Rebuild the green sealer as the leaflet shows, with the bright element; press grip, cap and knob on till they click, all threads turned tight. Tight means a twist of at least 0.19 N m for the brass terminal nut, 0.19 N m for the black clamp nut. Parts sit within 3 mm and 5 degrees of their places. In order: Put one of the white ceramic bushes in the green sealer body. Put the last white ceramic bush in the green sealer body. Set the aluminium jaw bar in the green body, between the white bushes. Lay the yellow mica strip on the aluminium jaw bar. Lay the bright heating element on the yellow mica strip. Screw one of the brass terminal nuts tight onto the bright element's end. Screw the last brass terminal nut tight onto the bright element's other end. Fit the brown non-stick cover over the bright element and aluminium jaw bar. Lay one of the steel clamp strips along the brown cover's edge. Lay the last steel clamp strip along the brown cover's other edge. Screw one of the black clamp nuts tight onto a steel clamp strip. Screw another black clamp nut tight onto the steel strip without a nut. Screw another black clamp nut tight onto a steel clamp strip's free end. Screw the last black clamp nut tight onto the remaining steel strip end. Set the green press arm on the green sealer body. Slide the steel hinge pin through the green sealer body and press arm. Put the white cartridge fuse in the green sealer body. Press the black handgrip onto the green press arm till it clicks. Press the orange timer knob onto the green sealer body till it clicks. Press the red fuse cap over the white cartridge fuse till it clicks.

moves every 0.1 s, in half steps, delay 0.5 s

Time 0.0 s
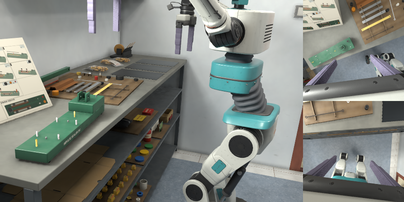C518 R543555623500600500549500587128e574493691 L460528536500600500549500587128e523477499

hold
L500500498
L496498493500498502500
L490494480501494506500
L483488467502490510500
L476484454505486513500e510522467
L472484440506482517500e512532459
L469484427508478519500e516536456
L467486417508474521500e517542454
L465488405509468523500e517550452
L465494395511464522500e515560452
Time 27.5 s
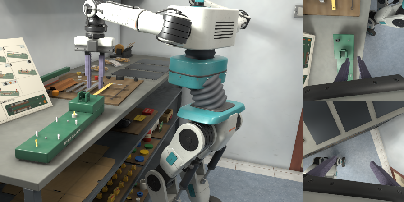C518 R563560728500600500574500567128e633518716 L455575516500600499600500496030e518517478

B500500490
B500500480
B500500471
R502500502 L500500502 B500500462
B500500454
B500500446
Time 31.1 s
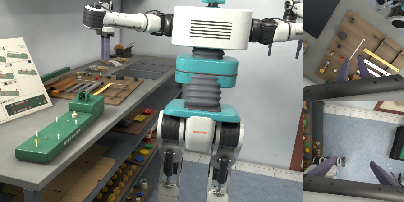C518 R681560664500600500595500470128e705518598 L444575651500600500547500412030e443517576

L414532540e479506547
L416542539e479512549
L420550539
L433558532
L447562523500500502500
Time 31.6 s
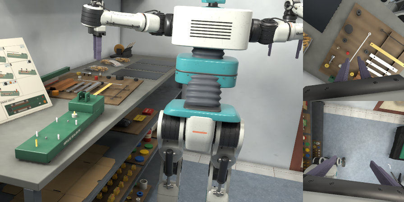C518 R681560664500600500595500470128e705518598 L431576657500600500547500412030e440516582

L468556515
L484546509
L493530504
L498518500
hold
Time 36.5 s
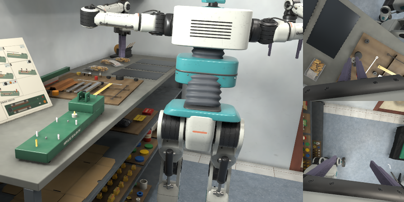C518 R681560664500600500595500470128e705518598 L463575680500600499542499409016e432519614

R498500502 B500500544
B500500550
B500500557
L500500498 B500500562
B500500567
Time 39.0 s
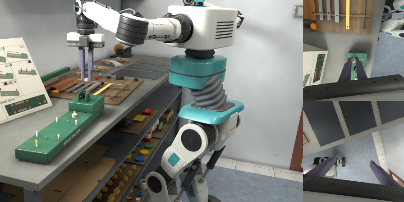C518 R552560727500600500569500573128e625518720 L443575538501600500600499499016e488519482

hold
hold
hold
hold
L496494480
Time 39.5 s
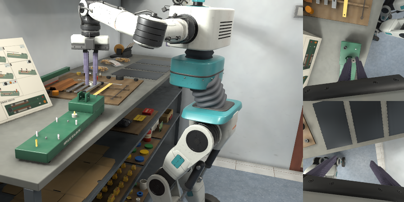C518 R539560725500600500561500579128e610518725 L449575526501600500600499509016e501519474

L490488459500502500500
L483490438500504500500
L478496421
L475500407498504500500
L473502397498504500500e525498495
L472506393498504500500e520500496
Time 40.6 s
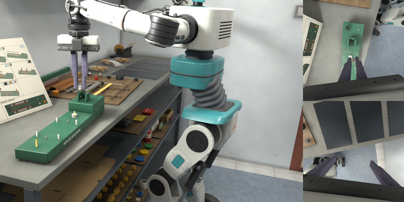C518 R539560725500600500561500580128e609518726 L443573502501600500600499506016e510518472

L471520396498504502500e469504506
L471524398498504502500
L473528406496504503500
L476532419496504501500
L482534440
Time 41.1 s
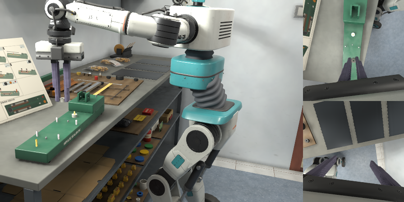C518 R539560725500600500561500580128e609518726 L436576473501600500600499502016e510518472

L487534464498502502500
L493526483498502502500
L497516495
L498508500
hold
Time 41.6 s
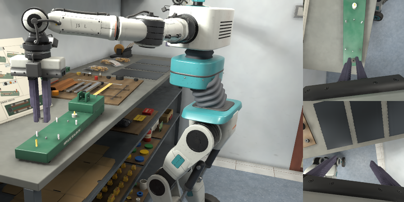C518 R539560725500600500561500580128e610518726 L429583447501600501600499498016e498520475

hold
hold
L500502500
L498506500
L498510500
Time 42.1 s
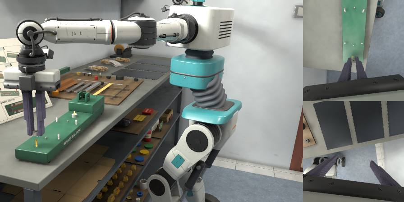C518 R539560725500600500561500580128e610518726 L428589442500600500600500497016e495521476

L498510500
L500510498
L500510498
L500510500
L500510500
L500512500
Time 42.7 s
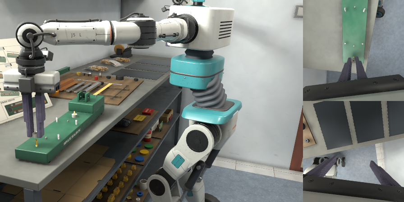C518 R539560725500600500561500580128e610518726 L428590442500600500600500497016e494521476

L500512500
L500512500
L500510500
L500510500
L500512500
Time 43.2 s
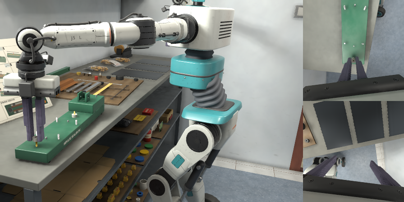C518 R539560725500600500561500580128e610518726 L427593442500600500600500497016e494521477

L500512500
hold
L500502500
hold
hold
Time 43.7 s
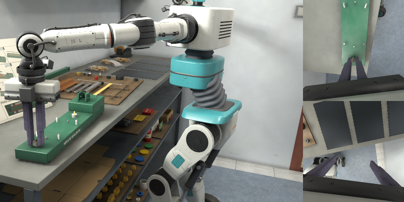C518 R539560725500600500561500580128e610518726 L428596442500600500600500497016e494521477

L500502500500500500510
hold
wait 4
L500492500
L500472500
L500454512
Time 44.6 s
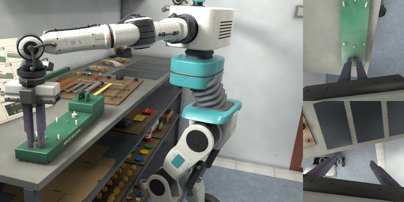C518 R539560725500600500561500580128e610518726 L428597442500600500600500497026e494521477

L501446536500502500500
L502446561500504500500
L504454581
L505462595500504498506
L504470603e517504494
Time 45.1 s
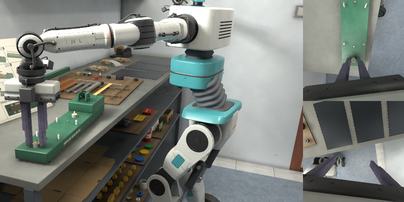C518 R538560725500600500561500580128e610518726 L427595442500600500600500497026e494521477

L505478605502504500500
L505482605
L505484607504502497500
L504486609504504497500
L504490609502504500500
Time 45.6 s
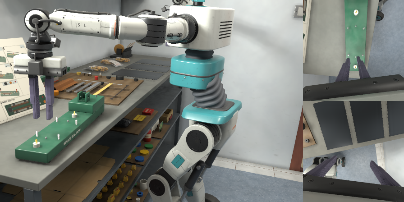C518 R539560725500600500561500580128e609518726 L428581459500600499600500495026e502518474

L505492607
L505492607502502500500
L505494607502504498500
L503496607502504498500
L505498607502504500500
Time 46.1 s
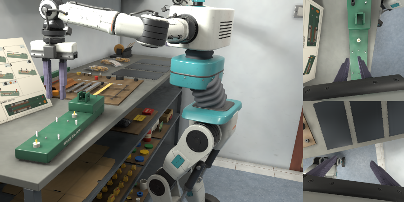C518 R539560725500600500561500580128e609518726 L429576488500600499600500492032e502519473

L505500607
L505500605502502500500
L503502606502504498500
L505504607
L505506607500502500500e435508554
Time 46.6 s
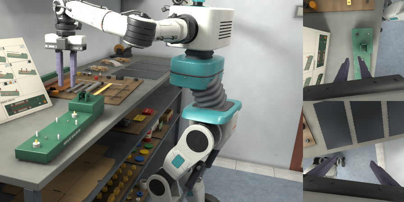C518 R539560725500600500561500580128e609518726 L430574517500600499599500489032e492520477

L505508605500504502500e439504559
L503510606
L503514606502502500500
L505516605502504500500
L505520605502504500500
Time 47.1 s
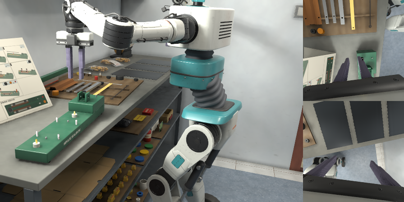C518 R539560725500600500561500580128e609518726 L432574547501600499599499486032e475524488

L504524603
L504532601500504500500e466512584
L505538595e473512581
L504544581502504502500e483518567
L502550563e491520547
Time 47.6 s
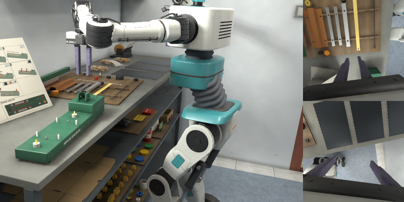C518 R539560725500600500561500580128e609518726 L433578576500600499599500483032e459526508

L502548538
L500538518
L499526506500502500500
L500514502500502500500
L500506500
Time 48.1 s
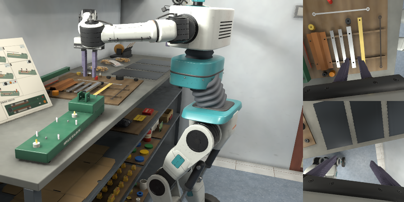C518 R539560725500600500561500580128e609518726 L434587602501600499598499480032e450530530

hold
hold
hold
L500506500
L502516500
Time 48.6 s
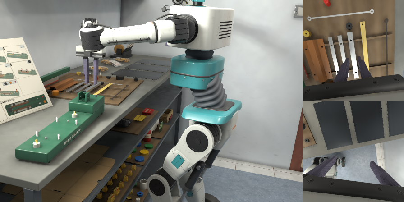C518 R538560725500600500561500580128e609518726 L434596608501600499598499479032e450534535

L502522500
L500522500
L500516500
L500508500
hold
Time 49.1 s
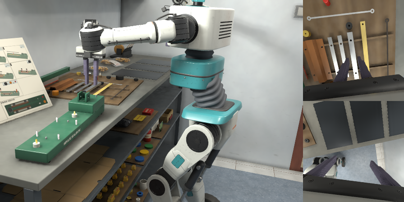C518 R539560725500600500561500580128e610518726 L434597607500600499598500479032e450534535

hold
L500502500500500500468
hold
L500500500
hold
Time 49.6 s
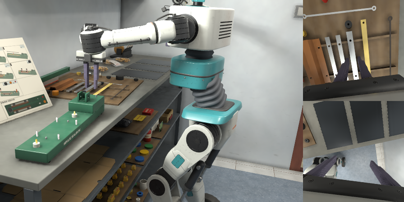C518 R539560725500600500561500580128e610518726 L434601607500600499598499479032e450536534

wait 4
L499480496
L500460490
L500446471
L500444449
L499446425
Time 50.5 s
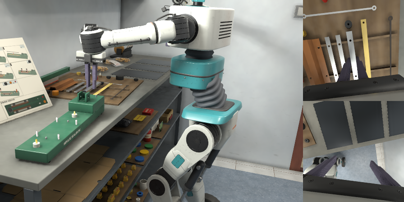C518 R539560725500600500561500580128e610518726 L434602607500600499598499479019e450536534

L499450413
L499458404
L499464402
L500468400
L500472400
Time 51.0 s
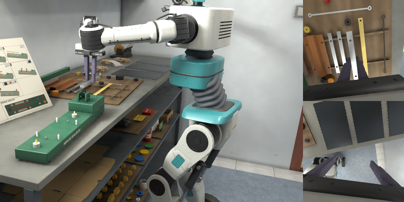C518 R539560725500600500561500580128e610518726 L434591601500600500598500479019e451532528

L498476398
L500478398
L500480398
L500482398
L497484396500498500500
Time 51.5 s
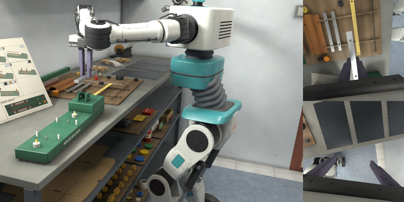C518 R538560725500600500561500580128e610518726 L434580575500600500598500479019e460527506

L497488396
L499490396
L499492396e558492466
L499494396e553500471
L499498396e553498477
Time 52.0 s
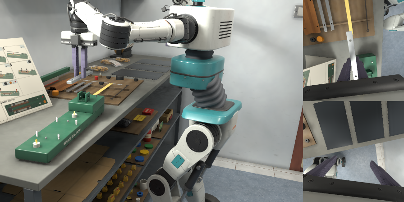C518 R539560725500600500561500580128e610518726 L434574547500600500598500479019e476523487

L499502396
L499506396
L497510396
L497518396
L498528400498498500500
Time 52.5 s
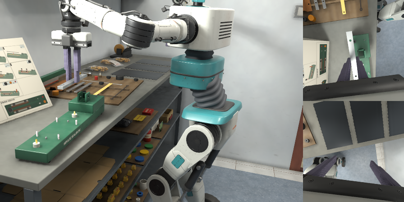C518 R539560725500600500561500580128e609518726 L434572519500600500598500479019e494521477

L499536406
L500546420
L500554439
L499552464e506506499
L498544482e502506500
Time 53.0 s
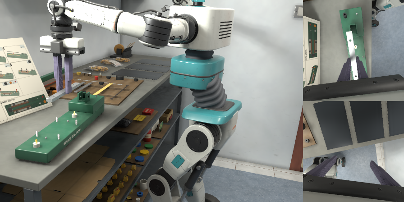C518 R539560725500600500561500580128e610518726 L434574490501600500598499480019e505519473

L499530494e502504500
L500518500
hold
hold
hold
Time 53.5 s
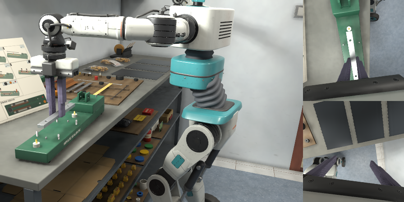C518 R539560725500600500561500580128e609518726 L434587471501600500598499480019e508519472

L500502500
L500506502
L500510502
L500510502
L500508500
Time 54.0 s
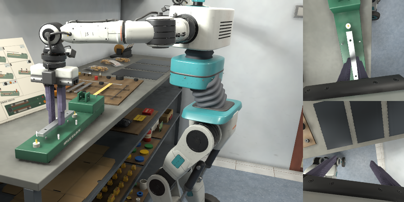C518 R539560725500600500561500580128e609518726 L433592470500600500598500480019e508519472

L498508500
L500510500
L500512500
L500510500
L500508500
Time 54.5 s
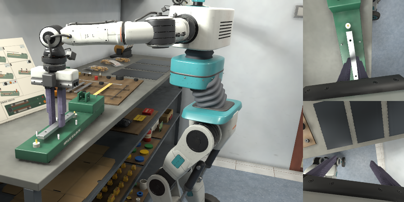C518 R539560725500600500561500580128e610518726 L434594470500600499598499480019e508519472

hold
hold
hold
L500502500500500500510
L500502500500500500509
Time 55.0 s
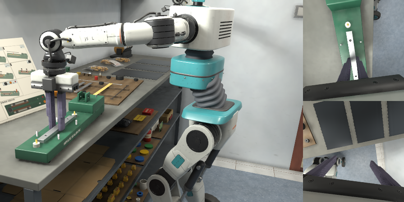C518 R539560725500600500561500580128e610518726 L433597470500600500598500480019e508519472

hold
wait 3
L500492500
L500472500
L500452510
L504438530
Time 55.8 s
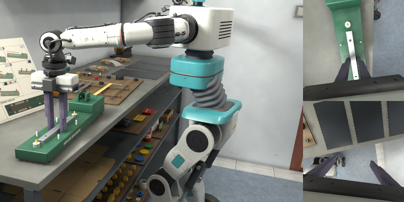C518 R539560725500600500561500580128e610518726 L433597470500600499598500480028e508519472

L506436552
L507444576
L509456596e490506502
L511466604e482510504
L511474606
